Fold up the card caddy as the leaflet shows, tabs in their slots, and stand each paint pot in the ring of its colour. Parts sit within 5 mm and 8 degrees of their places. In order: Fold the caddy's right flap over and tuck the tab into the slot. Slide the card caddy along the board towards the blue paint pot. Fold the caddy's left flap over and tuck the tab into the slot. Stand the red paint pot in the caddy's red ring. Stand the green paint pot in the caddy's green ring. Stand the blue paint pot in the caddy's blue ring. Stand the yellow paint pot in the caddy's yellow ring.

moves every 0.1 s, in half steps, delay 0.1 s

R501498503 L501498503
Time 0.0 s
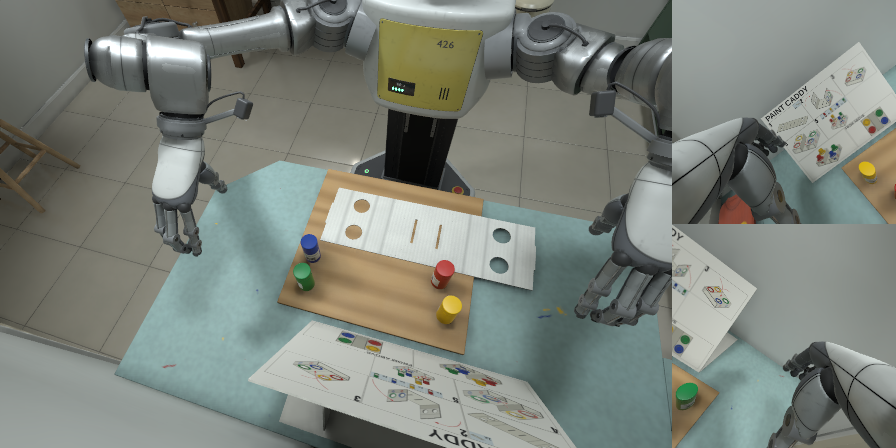C560 R436627331500600500468500405104t509490633i525612635m507613635r489613631e400609422 L573612297500600500532500595104t509510633i525388635m506387635r489387631e653607347

B496500500
B485500500
B471500500
B457500500
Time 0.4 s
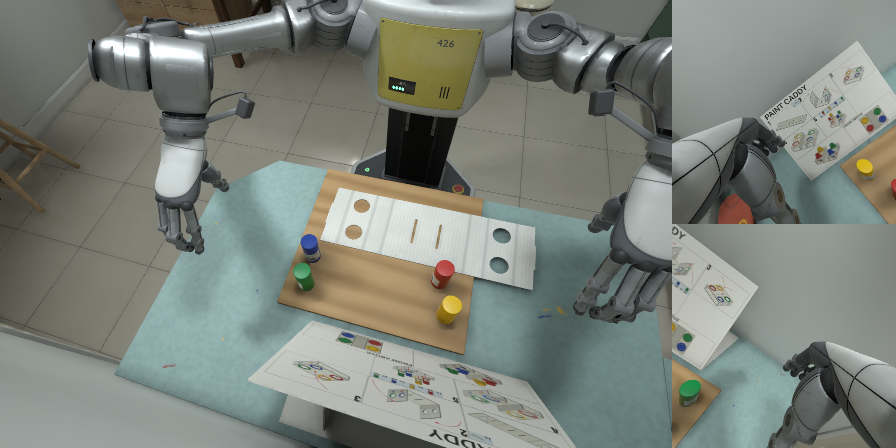C560 R437628333500600501468501405104t509490633i525612635m507613635r489613631e401609425 L574613300500600501532499595104t509510633i525388635m507387635r489387631e654607349

B446500500
B440500500
R500500500 B438500500
B441500500
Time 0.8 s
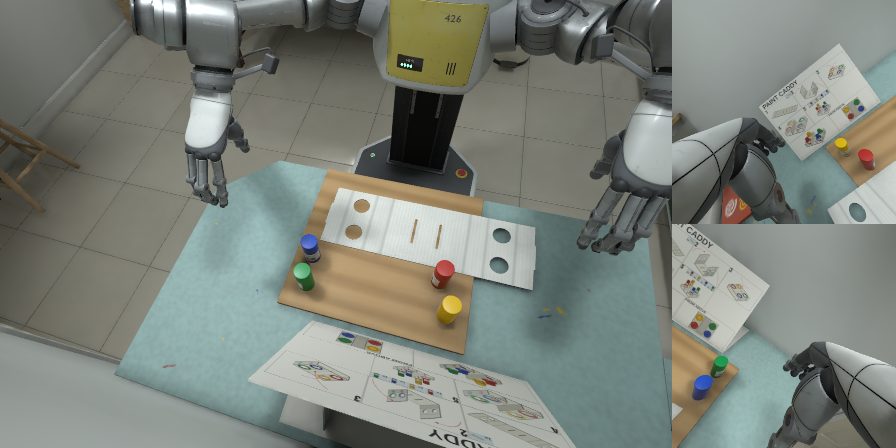C560 R445626357500600500468500405104t509490633i525612635m507613635r489613631e408609445 L582611323500600500532500595104t509510633i525388635m506387635r489387631e661607369

B446500501
B456500501
B469500500
B484500500
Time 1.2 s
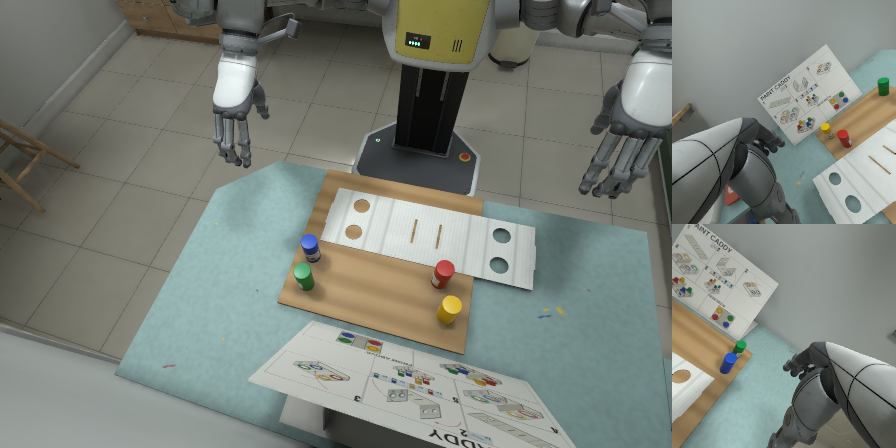C560 R451626375500600500468500405104t509490633i525612635m507613635r489613631e415610466 L588611341500600500532500595104t509510633i525388635m506387635r489387631e668607391

hold
hold
hold
hold
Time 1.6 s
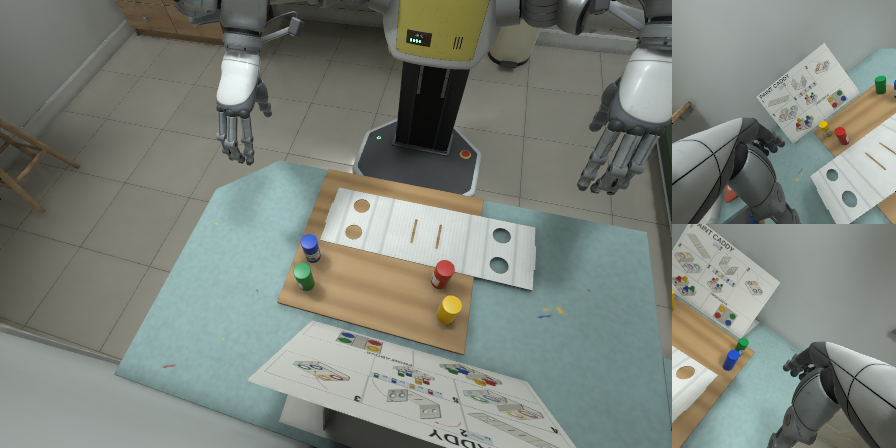C560 R452627377500600501468501405104t509490633i525612635m507613635r489613631e417610469 L589613344500600501532499595104t509510633i525388635m507387635r489387631e669608394

hold
hold
hold
R503502499
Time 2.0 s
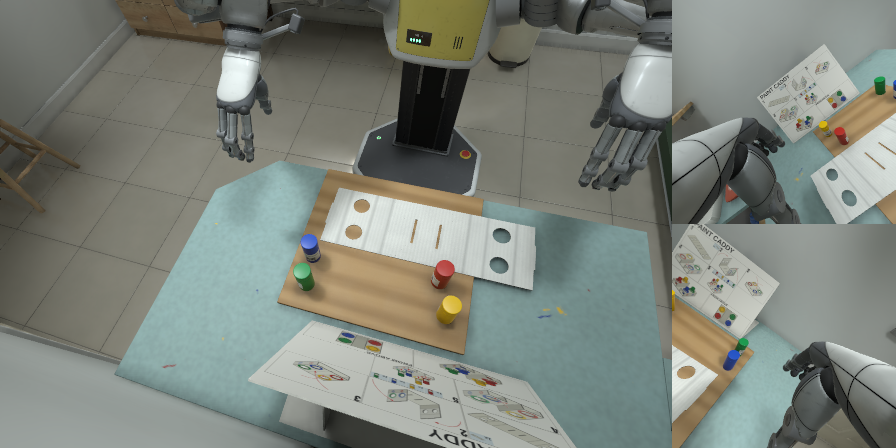C560 R452627378500600500468500405104t509490633i525612635m507613635r489613631e416609470 L589612345500600500532500595104t509510633i525388635m506387635r489387631e670607395

R516508499498500495500 L502508501502494501500t501496501i500504501m500504500r500504500
R532520493496498489500 L503518499504486502500t501493501i500507501m500507500r500507500
R551534484493496481500 L502532495505478502500t501491500i500509500m500510500r500510500
R567548478491494476500 L501540489505474502500t502490500i500510500m500510500r500510500
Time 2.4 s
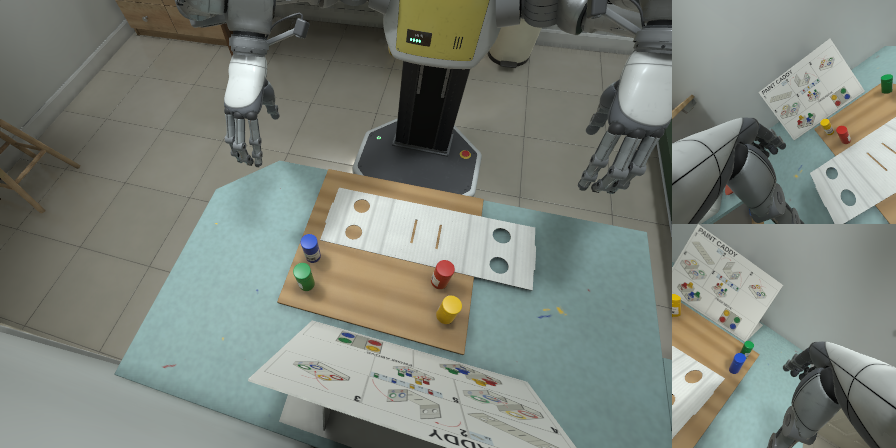C560 R457630376505600498469500405104t509490633i525612635m507613635r489613631e417611469 L589615344499600502525498597095t510504634i525394636m506393635r489393631e669608394

R577554476490494473500 L501544489507470503500t502490500i500510500m500511500r500510500
R580556475490494473500 L502546492507470503500t502490500i500510500m500511500r500510500
R582558476491494472500 L502544492507470503500t502490500i500510500m500511500r500511500e495506496
R583558477489494471500 L503544493505472502500t502490500i500510500m500510500r500511500e498498499
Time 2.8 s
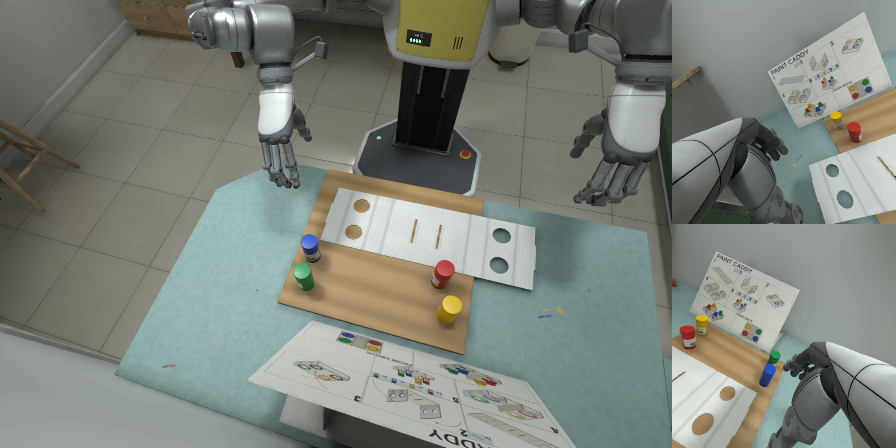C560 R471640371521597493473499404104t509490633i525612635m507613635r489613631e418621464 L589623342496600506507494600071t511493634i525406636m506405635r489404631e668612393

R580558475489496471500 L504542491505472502500t502490500i500510500m500510500r500511500e495498498
R581558473489496471500 L502544492507470503500t502490500i500510500m500511500r500510500e489512491
R581560473489494471500 L502544490507470503500t501491500i500506499m500505500r500505500e486520487
R581558473489494471500 L502546490507470503500t500498500i500505500m500505500r500505500e489510491
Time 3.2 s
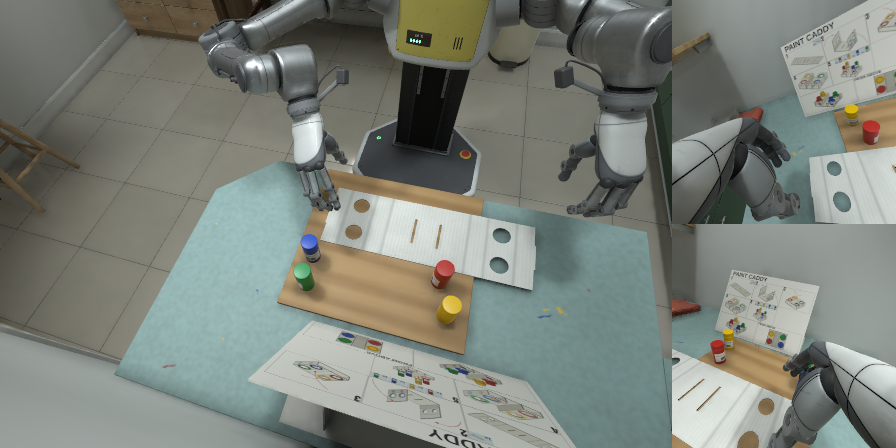C560 R490652365541590488476498403104t509490633i525612635m507613635r489613631e421635459 L590633340492599510486489598045t514480634i525419636m506419635r489419631e668612393

R582558474489494471500 L502544492507470503500t500498500i500503500e490500493
R580558475488494473500 L502542492507470503500t500498500i500502500m500502500e488502492
R577558476490496473500 L502544492507472503500t501491498i500506498m500503499e487514490
R573554476492496474500 L502544492507472503500t500499500i500500499m501500500e485510489
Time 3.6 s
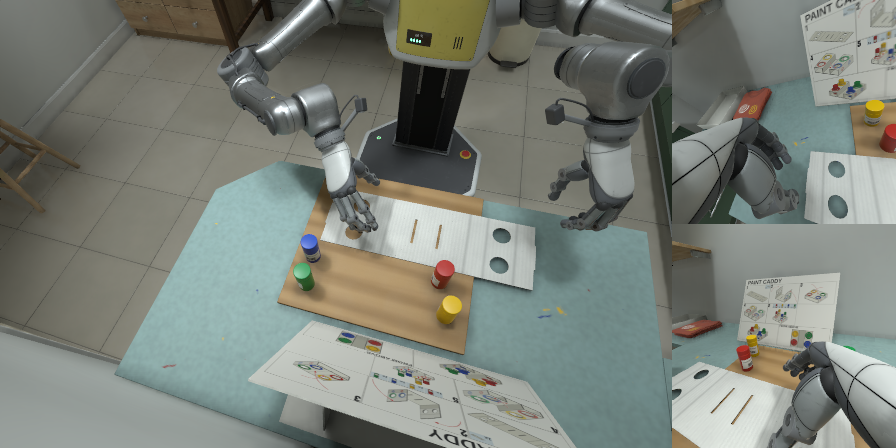C560 R510666358561577484480495402104t509490633i525612635m507613635r489613631e428651455 L590644337486598514462482591035t514475634i525424635m506424635r489423631e666613391

R557542480491496481500 L504544491507470503500i500499500m500499500e488500492
R541530488493498486500 L504544491505470502500i500497501e486504492
R525518494495500491500 L503544493505470502500e483518488
R512512497498500495500 L502542492507470503500e483520488
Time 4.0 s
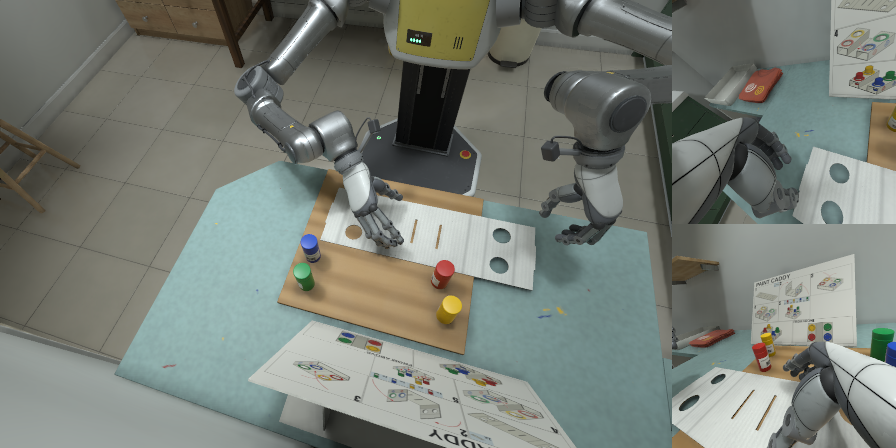C560 R521673354571568482482493402104t509490633i525612635m507613635r489613631e435664453 L590654335481597516444476580035t514475634i525424635m506423635r489423631e664614390

R506512501 L502544492507472503500
R501516503 L502544492507472503500e484510491
R499514502 L501544494507470503500e483502490
R499514502 L502542492505470502500e483506490
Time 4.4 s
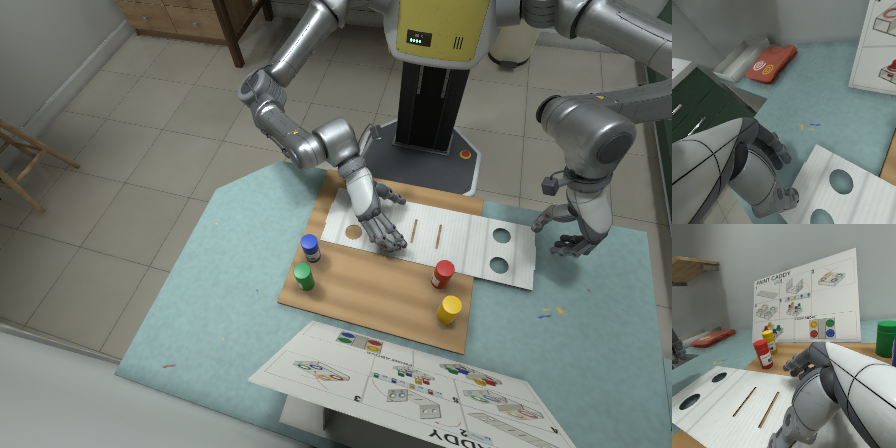C560 R523677354572567482482493402104t509490633i525612635m507613635r489613631e437667453 L591664333475595517429470564035t514475634i525424635m506423635r489423631e662617388

R499512502 L502544492506472501500
R499510502 L503542493507472503500
R499508502 L502538495505474502500
R499506502 L502530495504480502500
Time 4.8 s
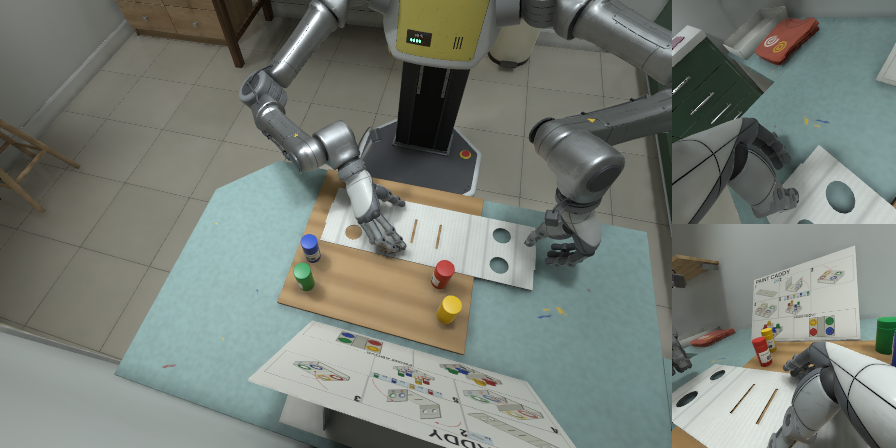C560 R523679354572567481482492402104t509490633i525612635m507613635r491613631e437668454 L591673331469594516418466546035t514475634i525424635m506423635r489423631e659620387

Rr497500500 L502520496504486502500
L500510500502492501500
Rr496500501
hold
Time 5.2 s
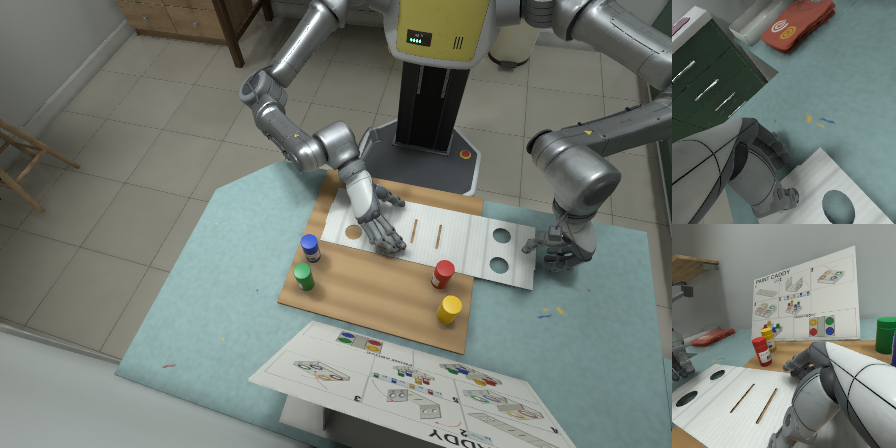C560 R523679354572567481482492402104t509490633i525612635m507613635r491614631e437668454 L591677330467593515415464538035t514475634i525424635m506423635r489423631e658622386

Rr495499501
hold
Rr495499500 L500500500
Rr495499500
R499508502r494499501 L497510503
R499514502 L494528504
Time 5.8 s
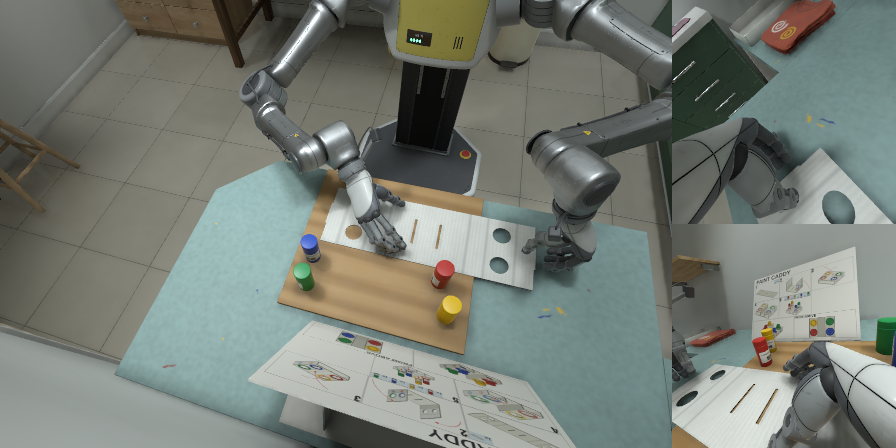C560 R523679354572567481482491402104t509490633i525612635m507613635r490613631e437668454 L591677330467593514415464538035t514475634i525424635m506423635r489423631e658623386

R499516502r494499501 L491532505
L493520506
L493508510504500506500
R500518500 L494506517509500519500
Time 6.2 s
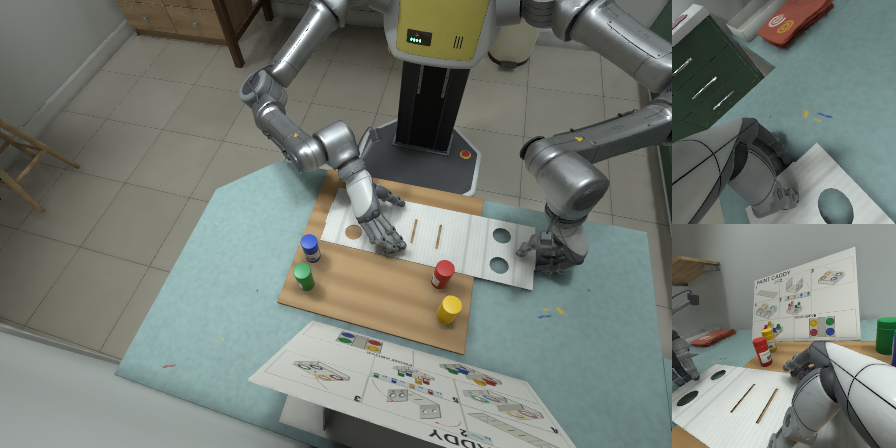C560 R523679354572566481482491402104t509490633i525612635m507613635r490614631e437668454 L590682331467594514415465538034t514475634i525425635m506423635r489423631e657625385

Rt500499500r493498501 L493502519511496520500
L490502522506492511500i500498501m500500501
L483498518498490495500
Rr492498501 L479492512493490477500e463486481
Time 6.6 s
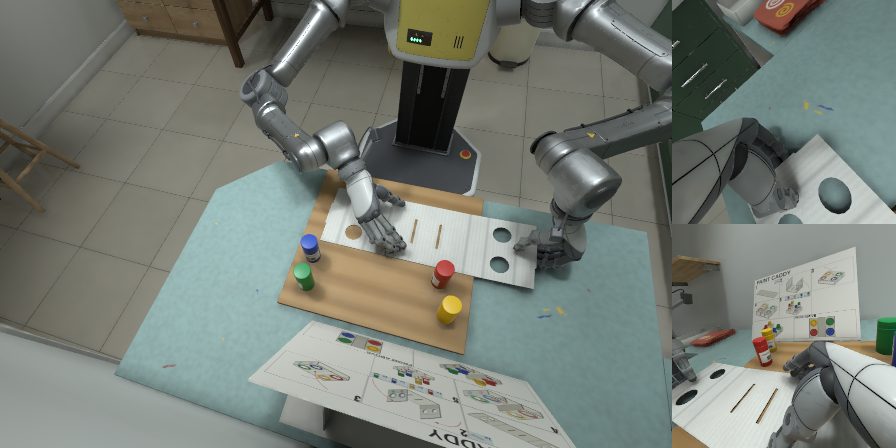C560 R523679354572567481482491402104t509490633i525612635m507613635r490614631e437668454 L589681333458589517418455535034t514475634i525425635m506424635r489424631e660626387

Re504506500 L475490506491492467500i500498501e443466472
Rt500499500 L476490504488492464500e432450471
L476494504488494464500i500501500e428450474
Rr491498501 L475500506488494464500i500504499e423454476
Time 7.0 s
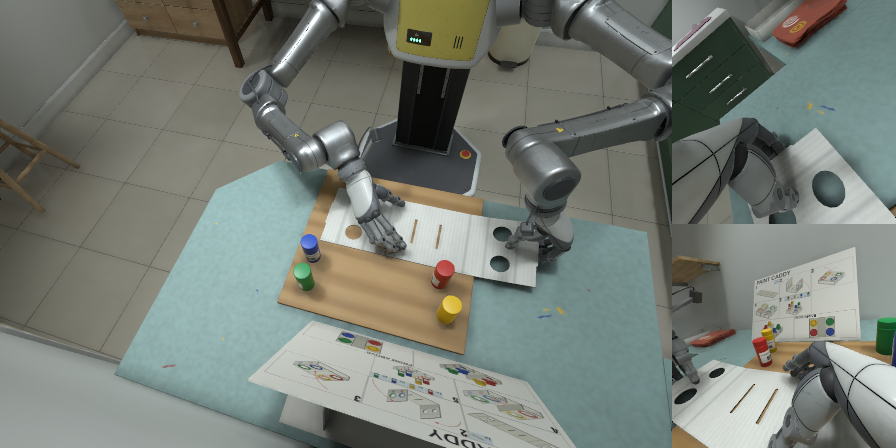C560 R523679354572566481482491402104t509490633i525612635m507613635r490613631e437668454 L586680335473596510410471531036t514475634i525421636m506424636r489423631e651619383

L475504506488496464500e420460479
L473504507490498465500i499508499e416466481
L473502507491500467500i499505499m500501499r500502499e419474485
L472500509494500475500t500497500i499506499m500503499e430478490
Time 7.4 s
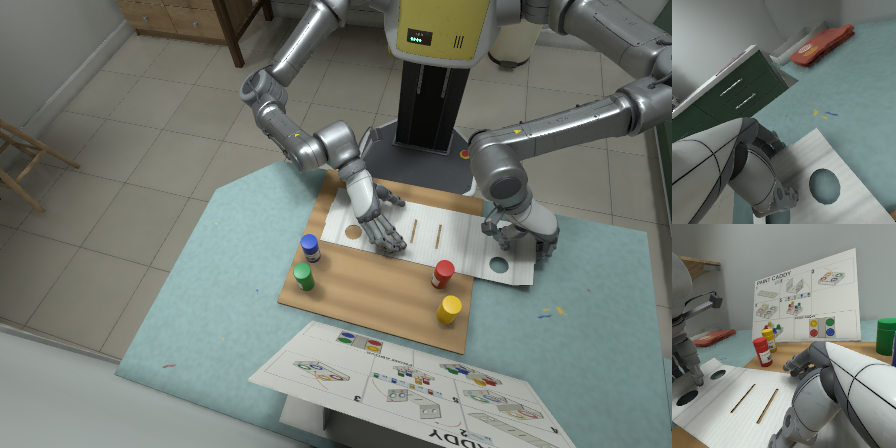C560 R523678354572567481482491402104t509490633i525612635m507613635r489614631e437668454 L583680336501600500404501529035t515472634i525418636m506424636r489421632e636610379

L474496508496500485500t500495499i500506499e443482494
L474496508t500496499m500504499r500501500e461484498
L477494507501502503500t499499500i500503500e476484500
L479494508503502508500t499507501m500502499r500503500e488484501
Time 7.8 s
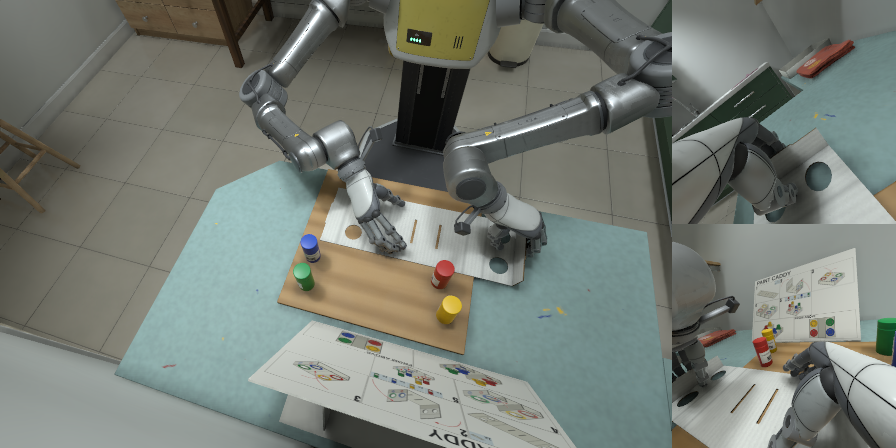C560 R523678354572567481482491402104t509489633i525612635m507613635r489614631e437668454 L579680337513599496405514529030t516468633i525422635m506422636r489420631e625606377

Rr491497501 L482494505503500512500t499508501i500501500m500501499r500502500e498482504
L489496504506500516500i500502500e509484504
R499518502 L503498499508500521500t499505500i500501500m500500499r500499500e532486508
L523498493509500528500r500498500
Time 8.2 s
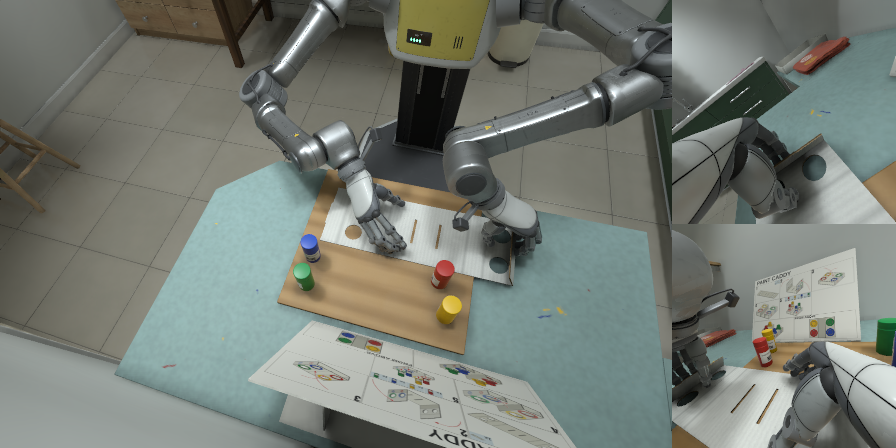C560 R523678354572566481482491402104t509490633i525612635m507613635r489614631e437668454 L576679338506600498405506529039t514475634i525420636m507420636r489421632e625602378

L531504490509500533500t499504500i499500499m500499499r500496500
L525512494511500534500t499504500i499498499m500498499r500496500
L508514497511500534500m500498500
L493510501511500534500t499504500i500496500m500496500r500497500
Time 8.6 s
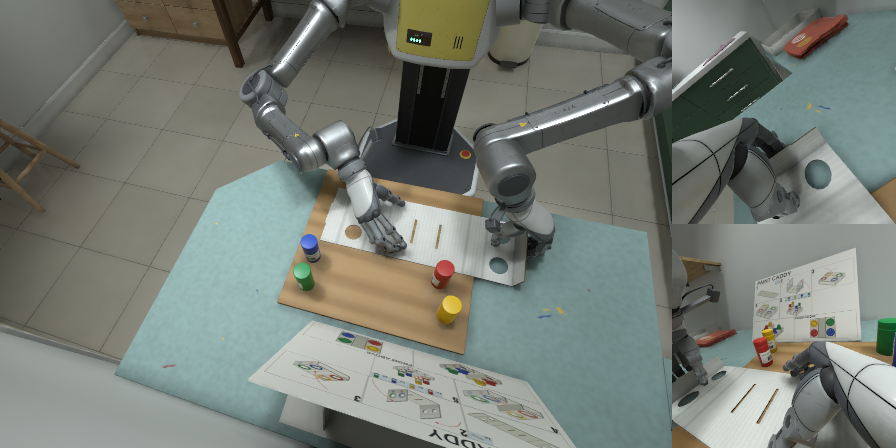C560 R523678354572566481482491402104t509490633i525612635m507613635r489614631e437668454 L580680337484599505406483529045t514480634i524419635m507419635r489417632e639602381

L488496503510500535500
L492476503510500535500t499504500i501495500m500496500r500496500
Rt500501500 L494454504509500537500i501498500
L489432504511500538500t499504500i500498500m500498500r500497500e542480524
